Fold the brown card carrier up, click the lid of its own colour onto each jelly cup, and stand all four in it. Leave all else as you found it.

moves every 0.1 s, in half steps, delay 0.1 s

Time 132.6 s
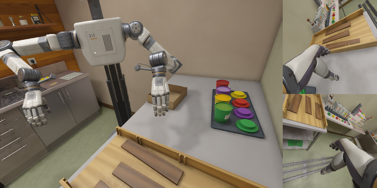C529 R364589379500600499537499407091t515494625i521600626m504599626r487600622l472599605e294511451 L506589374500600500514500599091t515506624i521401625m504401625r487400622l473404606e546570466

hold
L538500496500490500500
L578500496500482500500
L612498493500474500500
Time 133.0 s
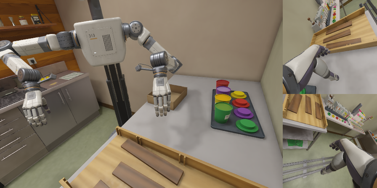C529 R364589379500600499537499407091t515494625i521600626m504599626r487600622l472599605e294511451 L512589373500600500509500600091t515506624i521401625m504401625r487400622l473404606e547569468

L620500493500472500500
L624498491500470500500
L623500492500470500500
L621498491500470500500
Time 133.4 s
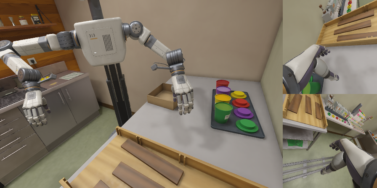C529 R364589379500600499537499407091t515494625i521600626m504599626r487600622l472599605e294511451 L538588371500600500487500599091t515506624i521401625m504401625r487400622l473404606e553564472

L623498492500470500500
L624498491501470498500
L624498491500470497500
L623498490500470497500
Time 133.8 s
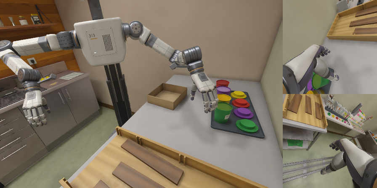C529 R364589379500600499537499407091t515494625i521600626m504599626r487600622l472599605e294511451 L559588369500600500470500595091t515506624i521401625m504401625r487400622l473404606e556561473

L621500491500470500500
L620498493500472500500
L623498492500472500500
L621498491500470497500
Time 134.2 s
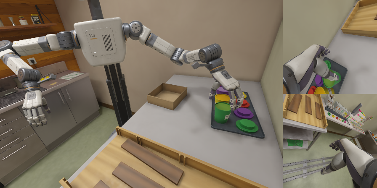C529 R364589379500600499537499407091t515494625i521600626m504599626r487600622l472599605e294511451 L583588368499600500452499588091t515506624i521401625m504401625r487400622l473404606e557557469

L621502491500470497500
L616518491500470497500
L606540494500472500500
L576574494500476500500
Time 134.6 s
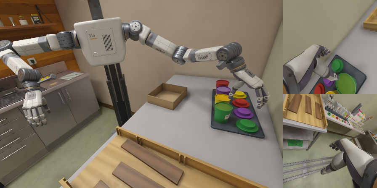C529 R364589379500600499537499407091t515494625i521600626m504599626r487600622l472599605e294511451 L605591366499600500436499577091t515506624i521401625m504401625r487400622l473404606e557554460

L548600496498482499500
L524610497500488497500
L513598498500490497500
L505566497
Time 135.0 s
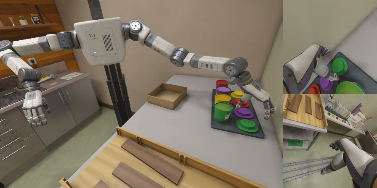C529 R364589379500600499537499407091t515494625i521600626m504599626r487600622l472599605e294511451 L612610366499600500429499570091t515506624i521401625m504401625r487400622l473404606e552556453

L503532500
hold
L500500500
hold
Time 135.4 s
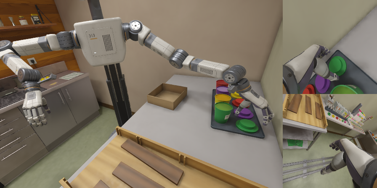C529 R364589379500600499537499407091t515494625i521600626m504599626r487600622l472599605e294511451 L613613365500600500428500569091t515506624i521401625m504401625r487400622l473404606e551557452

hold
hold
L500516500t500487500i500512500m500512500r500511500l499512503
L499532502500498500500l499512503
L499544502t500488500i500511500m500512500r500511500l500506501
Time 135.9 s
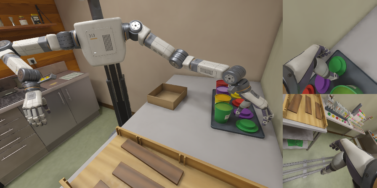C529 R364589379500600499537499407091t515494625i521600626m504599626r487600622l472599605e294511451 L613616366500600500428500569071t515496625i521410626m504410625r487409622l473416611e551557451

L498542499t500498500i500499500m500502500r500507500
L500528500t500490500i500505500m500503500r500507500l499498498
L500512500t500496500i500504500m500505500r500504500l499496498
Lt500496500i500504500r500503500l499498498
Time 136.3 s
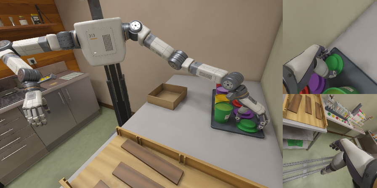C529 R364589379500600499537500407091t515494625i521600626m504599626r487600622l472599605e294511451 L613622365500600500427500569057t515488625i521416626m504416626r487417622l473416610e549558449

Lt500497500i500501500m500501500l499501499
Lt501485498i500507499m500503499r500504500l500504500
Lt501476496i500512499m500505499
Lt501479496m500507499
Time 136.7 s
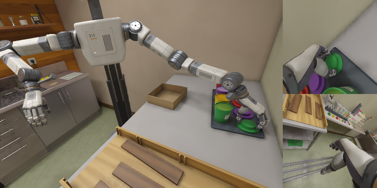C529 R364589379500600499537499407091t515494625i521600626m504599626r487600622l472599605e294511451 L612622365500600500427500569051t516484624i521418625m504417625r487421622l473418609e549558449

L500498500t500484497i499510499r500503500l500504500
Lt500491499i499508499m501506499
Lt500495500i500506500m500504500
Lt500497500i500504500
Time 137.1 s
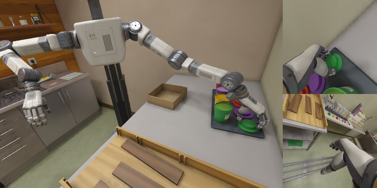C529 R364589379500600499537499407091t515494625i521600626m504599626r487600622l472599605e294511451 L612622365500600500427500569049t515483624i521419625m504418625r487423622l473422609e549558449

Lt500498500i500502500m500502500
Lt500498500i500501500
L499482502t500499500m500501500
L495450503t501500500i499500500
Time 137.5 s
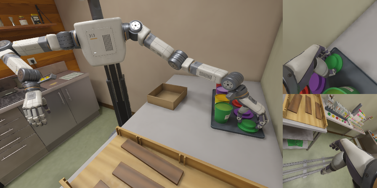C529 R364589379500600499537500407091t515494625i521600626m504599626r487600622l472599605e294511451 L612621365500600500427500569050t515484624i521419625m504419626r487423622l473422609e549558450

L491418508
L488398511i500499500
L481396516i501500500
L469400524t499500500
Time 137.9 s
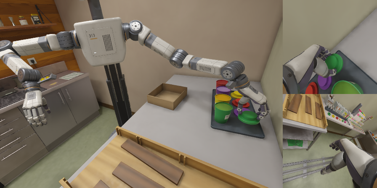C529 R364589379500600499537499407091t515494625i521600626m504599626r487600622l472599605e294511451 L610603367501600500427501569052t516485625i521418625m504419626r487423622l473422609e554557458

L450426536
L430456551
L421486558e511512586
L421500558
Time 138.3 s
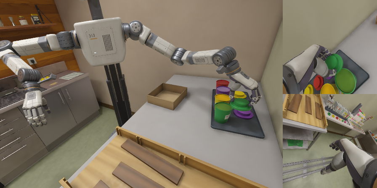C529 R364589379500600499537499407091t515494625i521600626m504599626r487600622l472599605e294511451 L598593376501600500427501569052t515486625i521419625m504419626r487423622l473422609e557558472

L441504544t500499500
L465506525
hold
L497504500
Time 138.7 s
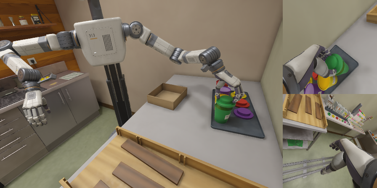C529 R364589379500600499537499407091t515494625i521600626m504599626r487600622l472599605e294511451 L590593382501600500427501569052t515486625i521418625m504419626r487423622l473422609e557559480

hold
hold
hold
L497516503
L496530502
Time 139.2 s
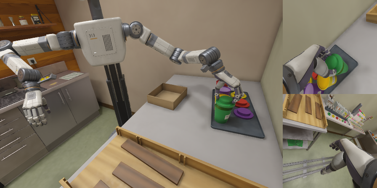C529 R364589379500600499537499407091t515494625i521600626m504599626r487600622l472599605e294511451 L590594382500600500427500569052t515486625i521418625m504419626r487423622l473422609e557560480

L496538502
L497534500
L499534502
L500536500m500501500
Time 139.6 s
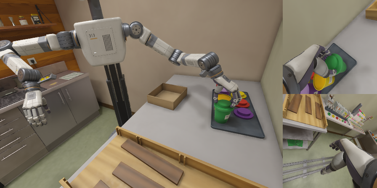C529 R364589379500600499537499407091t515494625i521600626m504599626r487600622l472599605e294511451 L589601382500600500427500569054t515487625i521418625m504418626r487423622l473422609e555562480

L500540500
L499550502t501496500
L499552502t501494500i500501500
L500550500t501493500i500502500m501501500
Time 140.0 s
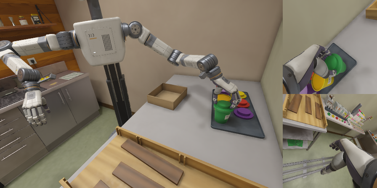C529 R363589380500600499537499407091t515494625i521600626m504599626r487600622l472599605e294511451 L589602382501600499427501569054t514488624i521418625m503419625r487423622l473422609e555563480

L500528500
L500506500
L500502500
Lm500502500
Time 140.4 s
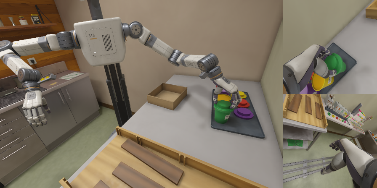C529 R364589379500600499537500407091t515494625i521600626m504599626r487600622l472599605e294511451 L590601382500600500427500569054t515488624i521419625m504418625r487423622l473422609e555562480

L499502502
hold
Lt500495500i500501500
Lt500497500m500502500
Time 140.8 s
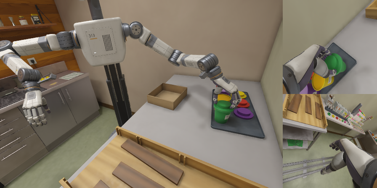C529 R364589379500600499537499407091t515494625i521600626m504599626r487600622l472599605e294511451 L589601382500600500427500569054t515487624i521418625m504418625r487423622l473422609e555562480

Lt500497500m500501500
L500500500t500499500i500501500
L503494500t500501500i500499500m500499500r500499500l500499500
L520466504t500503500i500497500m500497500r500496500l500496500
L543440508t500505500i500494500m500495500r500494500l500495500
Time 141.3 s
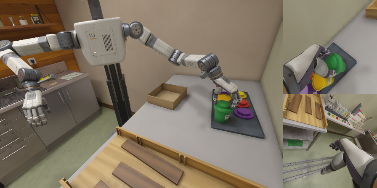C529 R364589379500600499537500407091t515494625i521600626m504599626r487600622l472599605e294511451 L590600382500600500427500569057t515489625i522417626m504417625r487422622l473420609e556562480

L578446514t500517499i500484500m500484500r500481500l500484497
L602476519t500517500i500487500r500480500l500484497
L616502521t500511500i499491500
L615516520
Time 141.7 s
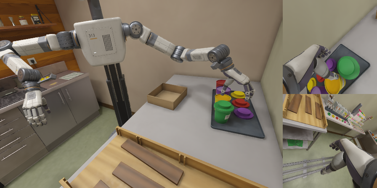C529 R364589379500600499537499407091t515494625i521600626m504599626r487600622l472599605e294511451 L608593386500600500427500569090t515507625i521402626m504401625r487401622l473403606e560555479

L595546519i500499500l499497499
L569576515
L540594508
L523592504
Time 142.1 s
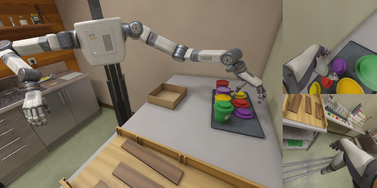C529 R364589379500600499537499407091t515494625i521600626m504599626r487600622l472599605e294511451 L623605388499600500427500569090t515506625i521401626m504401625r487400622l472401605e559555474

L508564499
L503532500
hold
hold
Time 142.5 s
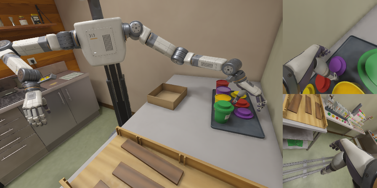C529 R364589379500600499537500407091t515494625i521600626m504599626r487600622l472599605e294511451 L624613389500600500427500569090t515506625i521401626m504401625r487400622l472401605e558557471

hold
hold
L500518500t500495500i500505500m500506500r500505500l500505502
L500534500t500489500i500511500m500512500r500511500l500511504
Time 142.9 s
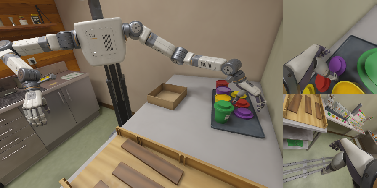C529 R364589379500600499537499407091t515494625i521600626m504599626r487600622l472599605e294511451 L624614389500600500427500569087t515505625i521402626m504402625r487401622l472403606e557558471

L500546500t500490500i500510500m500512500r500511500l500512503
L501540498500502500500t500491499i500510499m500512500r500511500l500505501
L498528499t500491500i500509500m500505500r500505500l500500499
Lt500497500i500504500m500505500r500505500l499497498
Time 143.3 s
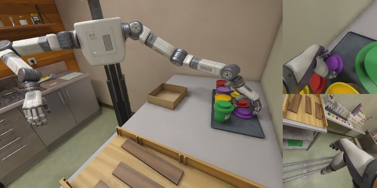C529 R364589379500600499537500407091t515494625i521600626m504599626r487600622l472599605e294511451 L624622388500600500428500569060t515492624i521417625m504417625r487415622l474417611e556559468

Lt500496500i500503500r500504500l499497498
Lm500501500l499499498
L502500501t501487498i500508499m500503499
L500482503t502477497i499513499m500507499r500506500l499505498
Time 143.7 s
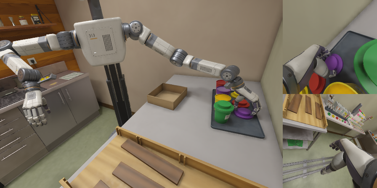C529 R364589379500600499537499407091t515494625i521600626m504599626r487600622l472599605e294511451 L624622389500600500428500569053t515488624i521420625m504419625r488419622l473418610e556559469

L499450507
L498416511t500484498i500511499r500507500l500506500
L497398516t500490499i500508499m501506499
L495396524t499494499i500506499m501504499
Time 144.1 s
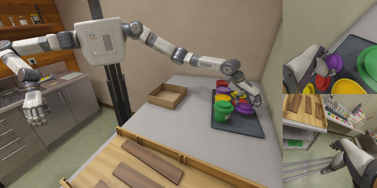C529 R364589379500600499537499407091t515494625i521600626m504599626r487600622l472599605e294511451 L624609390500600500428500569049t515485624i521421626m504420625r488426622l473424609e559556475

L490402539t499497500i500504500e529460565
L485426561t500498500i500503500m500502500
L478456584t500499500i500502500
L473484601i500501500m500501500
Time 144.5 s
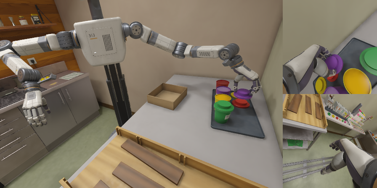C529 R364589379500600499537499407091t515494625i521600626m504599626r487600622l472599605e294511451 L621594401500600500428500569050t515486624i521422626m504421625r488427622l473424609e563550490

L473498608t500499500
L475504603
L477506594t501499500i500500499
L483504572t501499500
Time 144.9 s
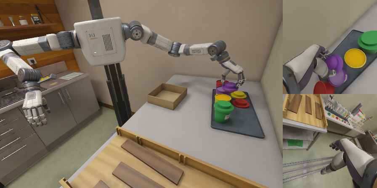C529 R364589379500600499537499407091t515494625i521600626m504599626r487600622l472599605e294511451 L616593420500600500428500569051t515487625i521422625m504421625r488427622l473424609e557554509

L490504542
L498502514i500500501
Lt499500500
hold
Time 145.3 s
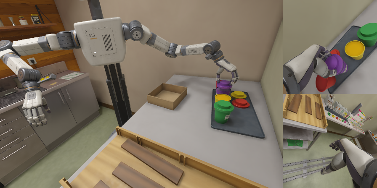C529 R364589379500600499537499407091t515494625i521600626m504599626r487600622l472599605e294511451 L615594426500600500428500569052t515488625i521421626m504421625r488427622l473424609e555555513

L500500500
Lt500499500m499500500
hold
Lm500501500
